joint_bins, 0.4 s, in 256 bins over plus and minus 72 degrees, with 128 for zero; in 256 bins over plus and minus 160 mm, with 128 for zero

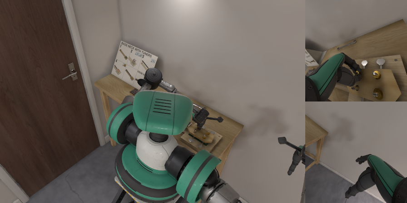R joints 96 103 -69 114 90 -71 12, 422 -459 1087, 1 -1 -100, 100 1 1, 96, tips 15 -11 123, 24 105 124, 6 105 125, -10 40 66, -21 39 59. L joints 114 18 -115 109 67 -86 123, 472 30 923, -1 1 -100, -86 -51 0, 7, tips 16 -33 124, 24 -52 125, 6 -58 125, -11 -43 56, -22 -42 51. Torso joints 249. Base. Camera -373 -348 1890, 56 51 -65, 67 -74 0

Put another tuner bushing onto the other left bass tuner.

128 128 128 128 128 128 128 255 128 128 128 128 128 128 128 128 128 128 128 128 128 128 128 134 153 119 141 117 184 53 0 128 127 127 128 129 128 128 129 128 128 128 128 128 128 128 128 128 128 128
